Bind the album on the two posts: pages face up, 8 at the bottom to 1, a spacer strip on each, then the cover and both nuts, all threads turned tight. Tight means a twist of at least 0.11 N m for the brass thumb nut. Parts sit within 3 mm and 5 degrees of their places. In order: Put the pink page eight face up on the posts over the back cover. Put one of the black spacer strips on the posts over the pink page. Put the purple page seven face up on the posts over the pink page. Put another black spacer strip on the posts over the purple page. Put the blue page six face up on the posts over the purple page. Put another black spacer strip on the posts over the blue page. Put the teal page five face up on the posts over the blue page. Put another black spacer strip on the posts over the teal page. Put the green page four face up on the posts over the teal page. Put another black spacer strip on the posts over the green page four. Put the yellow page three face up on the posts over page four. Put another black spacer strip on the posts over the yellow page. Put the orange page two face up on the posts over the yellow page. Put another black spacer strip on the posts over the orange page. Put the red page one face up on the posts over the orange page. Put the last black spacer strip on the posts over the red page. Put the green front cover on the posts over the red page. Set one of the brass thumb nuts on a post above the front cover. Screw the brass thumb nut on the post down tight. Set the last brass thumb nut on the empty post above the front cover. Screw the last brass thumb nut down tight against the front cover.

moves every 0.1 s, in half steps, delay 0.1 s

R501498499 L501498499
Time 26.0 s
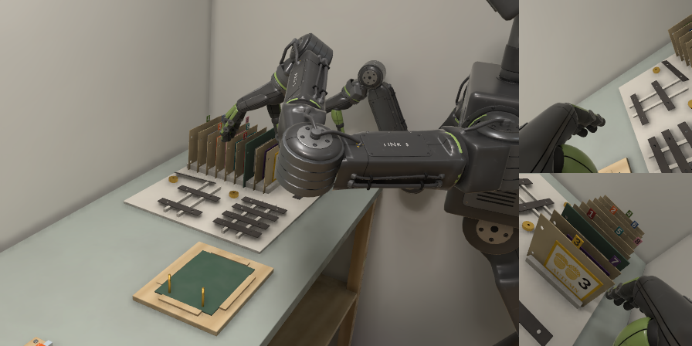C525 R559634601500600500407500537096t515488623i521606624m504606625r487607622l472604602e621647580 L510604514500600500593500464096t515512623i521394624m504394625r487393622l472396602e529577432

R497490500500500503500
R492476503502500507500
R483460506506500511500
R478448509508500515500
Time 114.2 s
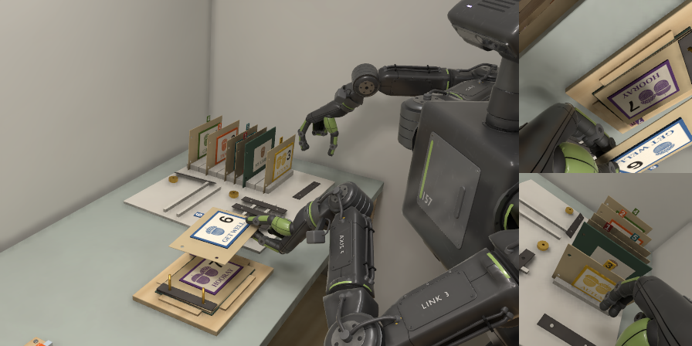C525 R553633581501600492417505555060t515510624i523584625m507584625r490540566l479539560e649580563 L511639487411500547496400491000t515462625i525448626m507446626r490457557l478459552e550636396

hold
hold
hold
L497510489
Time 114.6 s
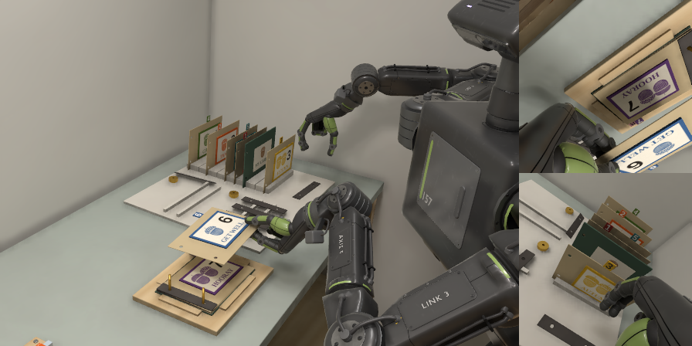C525 R552633581501600492417505555060t515510624i523584625m507584625r490540566l479539560e649580563 L510640488412500547496400492000t515462625i525448626m507446626r490457557l478459552e550636396

L494520483501502499500
L492522482
L494516483
L495508487
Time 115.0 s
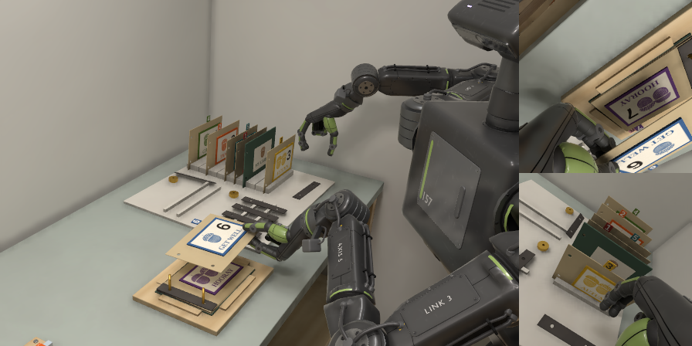C525 R553633581501600492417505555060t515510624i523584625m507584625r490540566l479539560e649580563 L509643485412500547495401491000t515462625i525448626m507446626r490457557l478459552e552637391

L497502494t502491497i498506498
hold
hold
hold
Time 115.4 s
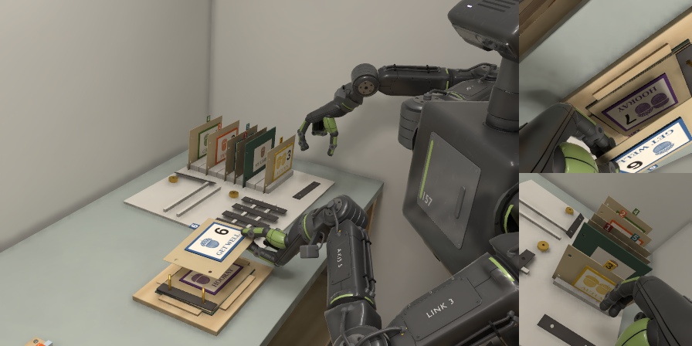C525 R553633581501600492417505555060t515510624i523584625m507584625r490540566l479539560e649580563 L509644484412500547495401491000t515462625i525447626m507446626r490457557l478459552e552637390

Rt500497501i499503501m499495499
Rt500491501i497510501m498479490
Rt500484500i494517500m499466472
Rt501483498i494517498m500468457
Rt501487498i495510497m502481466
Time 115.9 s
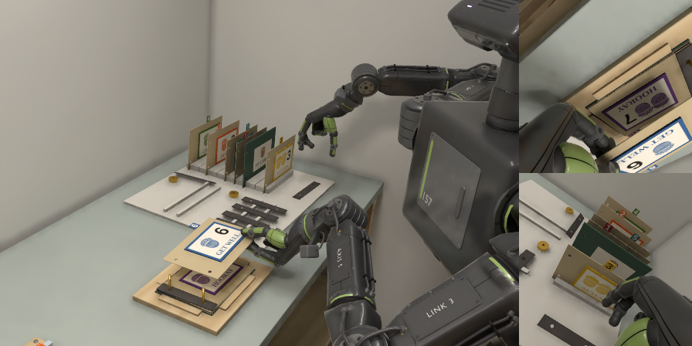C525 R553633581501600492417505555065t515497625i519599626m504555605r490540566l479539560e649580563 L509644484412500547495401491000t515462625i525447626m507446626r490457557l478459552e552637390

hold
Rm500498493
Rm500500495
Rt500505501i500496500 L500500497
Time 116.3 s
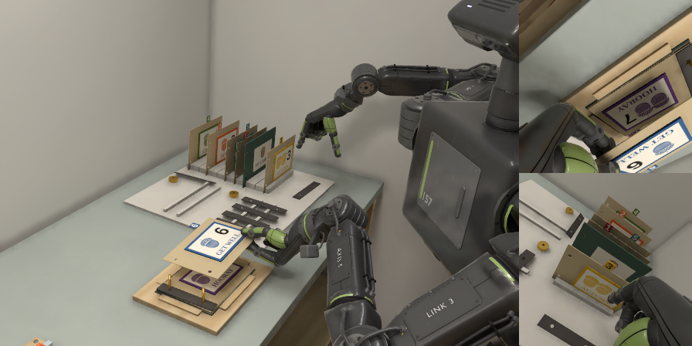C525 R553633581501600492417505555070t515488623i515601625m506543578r490540566l479539560e649580563 L509644484412500547495401491000t515462625i525447626m507446626r490457557l478459552e552637390

Rt500511501m500500498 L494508489503500500500
Rt499509501 L489516479504500501500
Rt499506501 L488516478504500501500
L491514481504500501500
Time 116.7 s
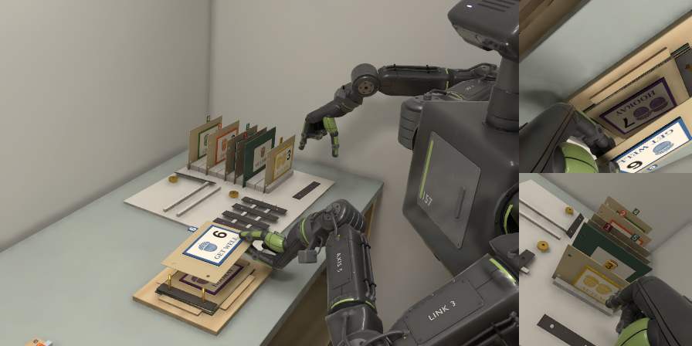C525 R553633581501600492417505555056t515497624i516594627m506543575r490540566l479539560e649580563 L507647481412499547495401489000t515462625i525448626m507447626r490457557l478459552e553638386

Rt500501500
Rt500502500i499505499m500500499 L498502496
Rt500506501i499501500m500500497r500500497l500500498
Rt500500499i500503499m500501500r500501500l500499500
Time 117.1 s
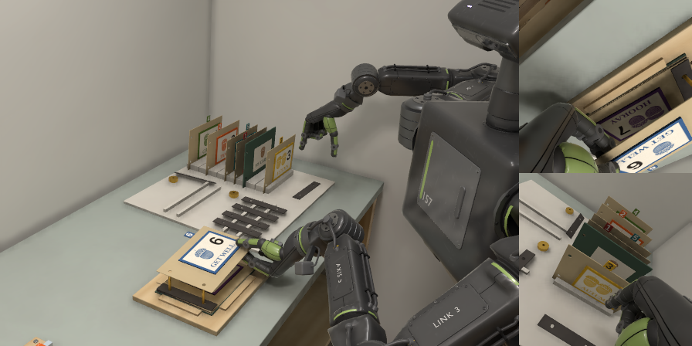C525 R553633581501600492417505555055t515500625i515595627m506543574r490540566l479539560e649580563 L506648480412498547496401488000t515462625i525448626m507447626r490457557l478459552e554638385

Ri500502499m500500501r500500501
Rt500497499i500501498r500500501l500500501
Rt500503500i500493498
Rt500507496i500490494 L499502499
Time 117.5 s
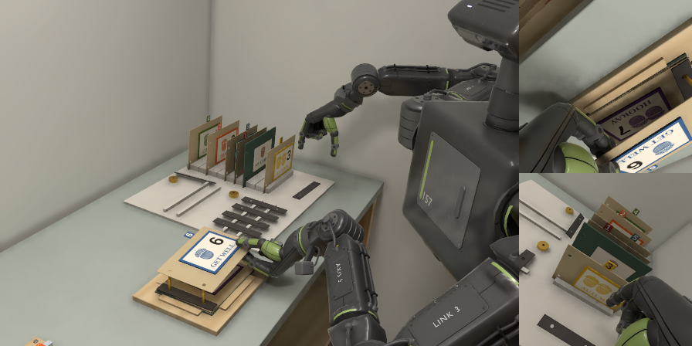C525 R553633581501600492417505555055t515500624i515596625m506543574r490540566l478539560e649580563 L506648480412498547496401488000t515462625i525448626m507447626r490457557l478459552e554638385

Ri500494497 L499506499
Rt500504498i500498500 L500508497
Rt500504502i500495500m500500498r500500498l501500498 L500508497
Rt500500499i500499499m501500500r500500501l501500500 L500506497503500500500
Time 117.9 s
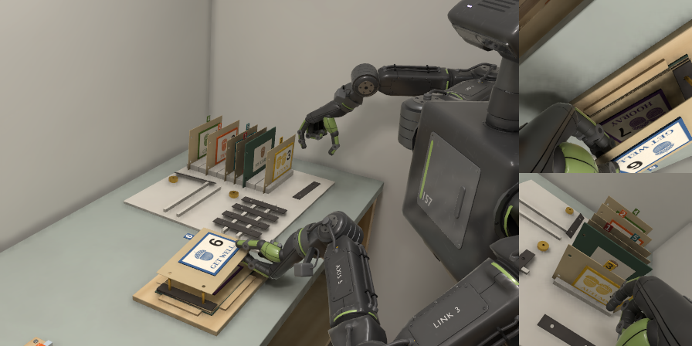C525 R553633581501600492417505555044t515507621i515587623m506543574r490540566l478539560e649580563 L506649480412498547496401488000t515462625i525448626m507447626r490457557l478459552e554639385

Ri500501497r500500501 L500506497
Rt498498497i500503498m500500501r500500501l500500501 L500502497503500500500
Rt500499499
Rt499500499
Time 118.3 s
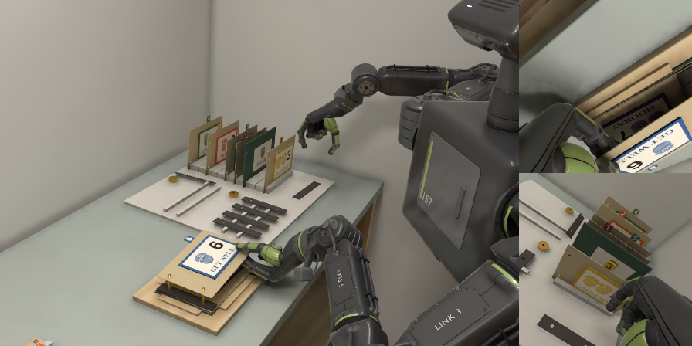C525 R553633581501600492417505555043t514507620i515587620m506543574r490540566l479539560e649580563 L506650480412497547495401486000t515462625i525448626m507447626r490457557l478459552e555640384

hold
Rt500503496i500494492 L500500497501500499500
Rt502512487i501488487 L498500496508500494500
Ri501489489 L498498496517500491500
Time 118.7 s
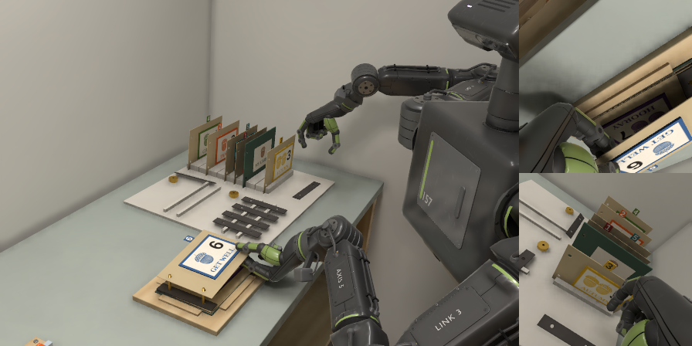C525 R553633581501600492417505555038t514510617i515582615m506543574r490540566l479539560e649580563 L506651480412498547494401485000t515462625i525448626m507447626r490457557l478459552e556640383

Rt502509492i501491495 L497498494521500489500
Rt501506497 L497498494519500491500t501493498i499504499m500502499
Rt501503499 L498496496511500494500t500498500i500501500m500501500
R499504499t500502500i500499500 L500496500t500501500i500499500m500499500
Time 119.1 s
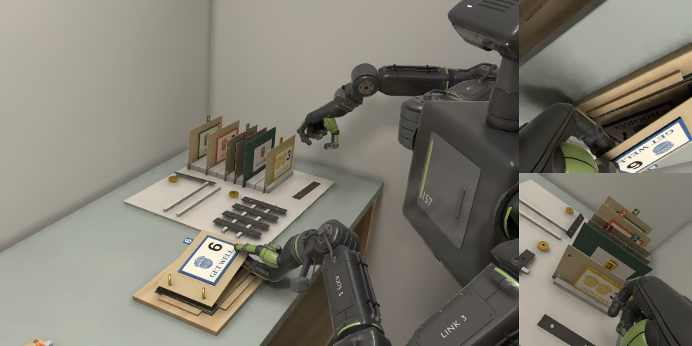C525 R553633581501600492417505555020t516522606i517571607m506543574r490540566l479539560e649580563 L506651479412498547488405472000t515462625i525447626m507446626r490457557l478459552e558641380

R494526497503500500500t500499500 L500494503498502493500t500503500i500497500m500496500
R489554498506500500500t500499500i501497499m500500499r500500499l500500499 L502492507495500487500t500505499i500494499m500494499
R484578496507500501500i500500501m500501500r500501500l501500500e485538516 L506494514491500481500t500507499i499489499m500493499r500502504l500500502
R481592496509500503500t500502500i500498500m500500499r500500499l500500499e481544518 L511498518485500475500t500503500i499493499m500496500r500501504l501502505e482492522
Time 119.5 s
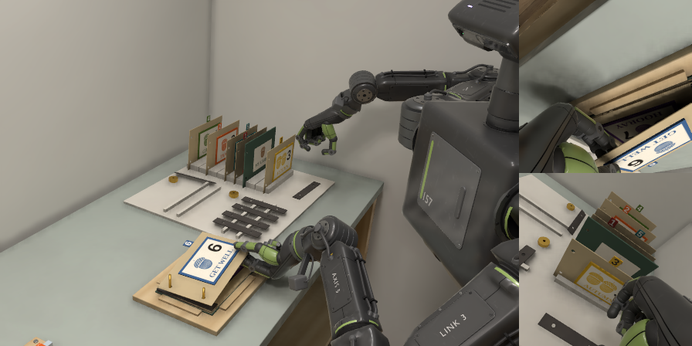C525 R551642581501600494417504555020t517522606i517569607m506543574r490540566l479539559e646584565 L506650480412505547481405474009t515466624i525443626m507442625r490457558l478459552e554639384

R484592496510500501500t500502500i499502500m500500501r500500501l500500501e474526522 L516502526485500472500i499497500r500500504e476480552
R489580498508500500500t500501500i500501500e470508524 L522504532486500474500r500500503l500500503e475476556
R494562497e474502519 L528506529489500479500i500501500l500500502e476476543
R498540496 L532502519493500490500r500500502l500500502e481476526
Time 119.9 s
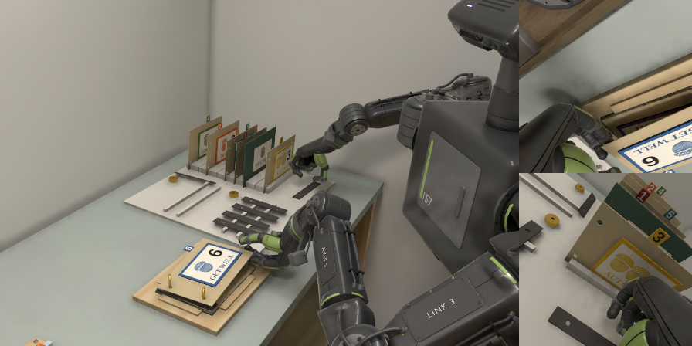C525 R548661581500600500417501555019t517523606i517570608m506543575r490540566l478539560e640588570 L511651486415527546463409484015t515468625i524438626m507439625r490459563l478460557e549634394

R500518497 L537500499496500504500r500500502e492490506
L538494480498498517500
L525484455497498530500r500501501
L513474439496498540500
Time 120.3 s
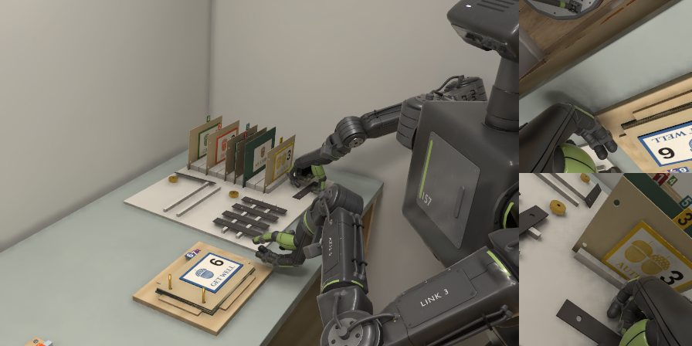C525 R548665581500600500417500555019t517523606i517570608m506543575r490540567l478539560e640589570 L518651485413523544469406487015t515468625i524438625m507439625r490459565l478461559e549634391

L505474439494498538500r500501501e515510454
L504478452497498530500
L503488473498498517500
hold
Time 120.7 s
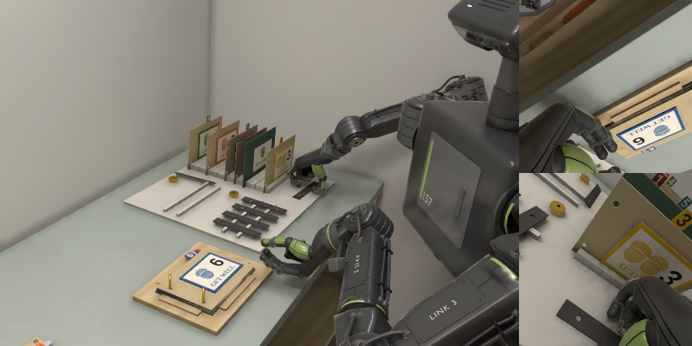C525 R548665581500600500417500555019t517523606i517570608m506543575r490540567l478539560e640589571 L520645474410502543493401489015t515468625i524438625m507439625r490460566l478460559e551635382

L499498499
hold
hold
R501498496
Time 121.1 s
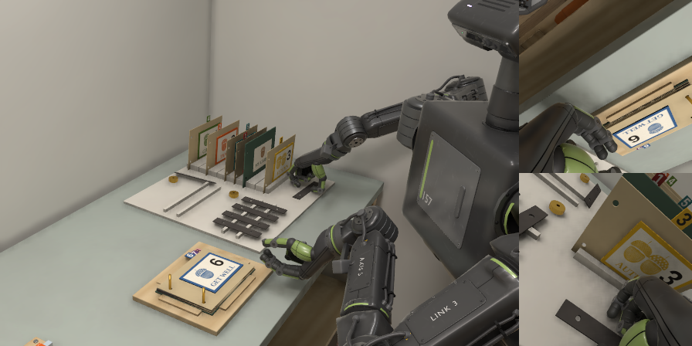C525 R548665581500600500417500555019t517523606i517570608m506543575r490540567l478539560e640589571 L520645473409501542494401490015t515468625i524438625m507439625r490460566l478460559e551635383

hold
R503500497
hold
R500500497
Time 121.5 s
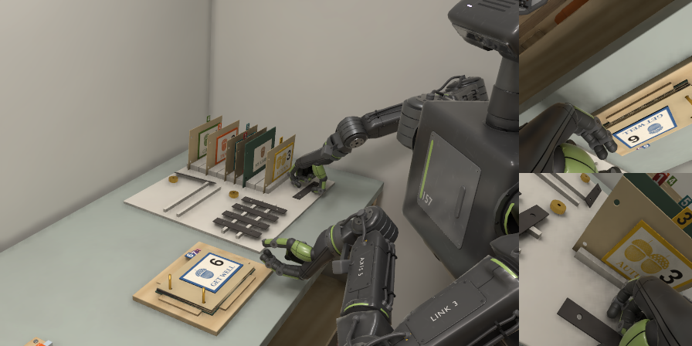C525 R548665581500600500417500555019t517523606i517570608m506543575r490540567l478539560e640589570 L520645473409501542494401490015t515468625i524438625m507439625r490460566l478460559e551635383

R499500499t501505500i501495500
R499500499
Ri500495500
Ri500495500
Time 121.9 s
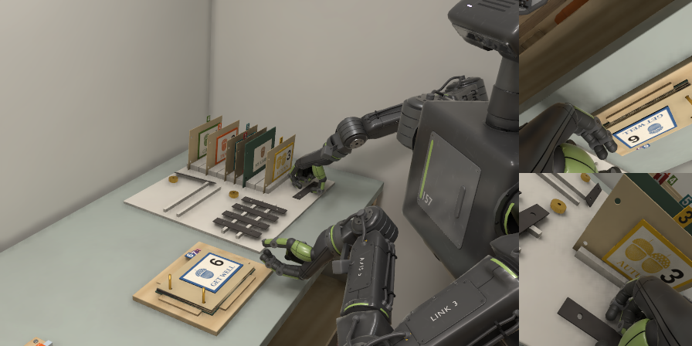C525 R548666581500600500417500555012t517528606i518566608m506543575r490540567l478539560e640589570 L520645473409501542494401490015t515468625i524438625m507439625r490460566l478460559e551635383

Rt500501500i500495500
Rt500502500i501495500
Rt500503500i501495500
Rt500500499i500499499r500500499
R500500497t500503499i500497498m500500498r500500498l501500498
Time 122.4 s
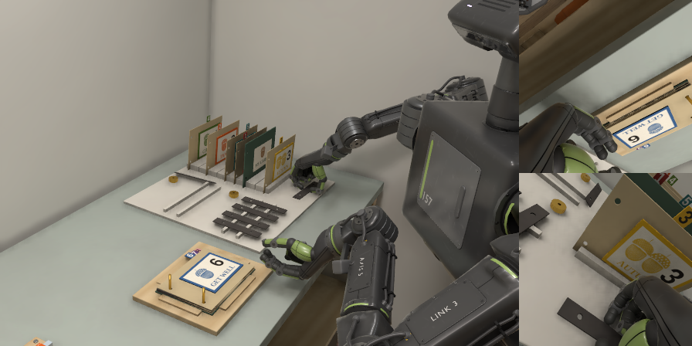C525 R548665581500600500417500555009t517529607i518561609m506543575r490540566l478539560e640589570 L520645473409501542494401490015t515468625i524438625m507439625r490460566l478460559e551635383

Rt500503498i500496497m500500497r500500497l501500497
Rt501504499i501495498m500500497r500500497
R499500499t500503498m500500497r500500497l501500497
Rm500500497r500500497
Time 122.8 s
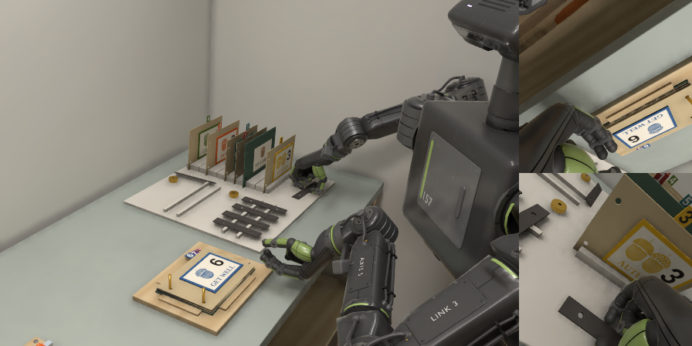C525 R548666581500600500417500555008t518530607i518562608m506544571r490540563l479539557e640589570 L520645473409501542494401490015t515468625i524438625m507439625r490460566l478460559e551635383

Rm500500497r500500497l500500498
Rm500500497r500500497l500500498
hold
Rm500500497r500501498l500501498
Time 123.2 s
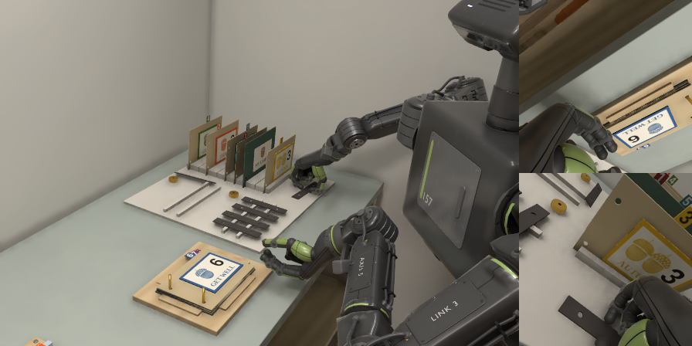C525 R548666581500600500417500555008t518530607i518562608m506544567r490540559l479539554e640589570 L520645473409501542494401490015t515468625i524438625m507439625r490460566l478460559e551635383

hold
hold
R501494499m500501499r499501499l500501499
R501484499e496474504
R498462496e493450504
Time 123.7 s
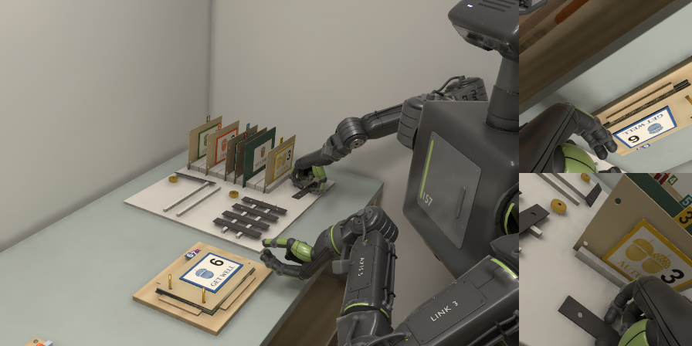C525 R548665581500600500417500555009t518530607i518562609m506544565r490541558l478541552e640587571 L520645473409501542494401490015t515468625i524438625m507439625r490460566l478460559e551635383

R494444489500496500500e496446502
R475444460500482500500e488460507
R457454429500466500500e471480517
R442470404500456500500e453492530
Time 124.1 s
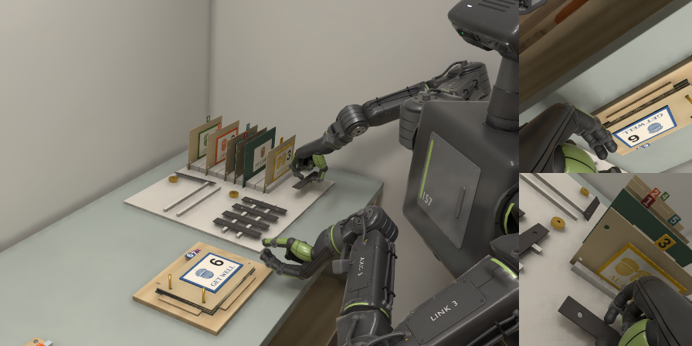C525 R545655575500600500412500547009t518530607i518562609m506545565r490541558l478541552e636579572 L520645473409501542494401490015t515468625i524438625m507439625r490460566l478460559e551635383

R437482397500452500500
R434488395499452501500
R436490393499450501500
R436488393500450500500
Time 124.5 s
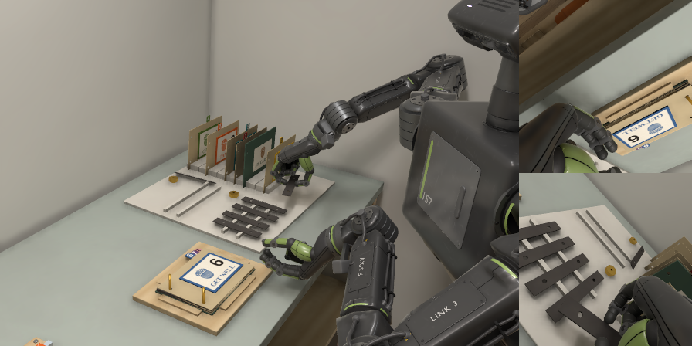C525 R531651553500600500401500514009t518530607i518562609m506545565r490541558l478541552e619579581 L520645473409501542494401490015t515468625i524438625m507439625r490460566l478460559e551635383

R436488393500450500500
R436488393499450501500
R437488395499452501500
R436488393499452501500
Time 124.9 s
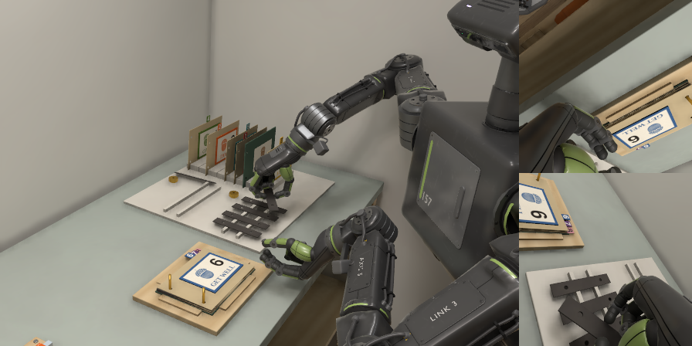C525 R517649530500600500403500476009t518530607i518562609m506545565r490541558l478541552e593583585 L519645473409501542494401490015t515468625i524438625m507439625r490460566l478460559e551635383

R437490395500452500500
R437488395500450500500
R437486395499450501500e377518465
R437486395499450501500
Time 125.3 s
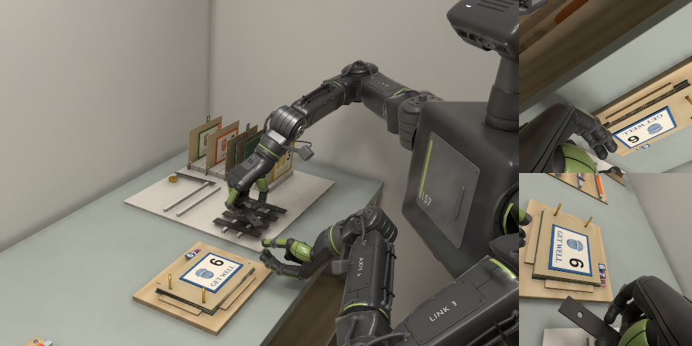C525 R503647508500600500419500442009t518530607i518562609m506545565r490541558l478541552e565589580 L519645473409501542494401490015t515468625i524438625m507439625r490460566l478460559e551635383

R438488393499452501500
R443492392499456501500
R448496391499460501500
R459506388499472501500e412510421
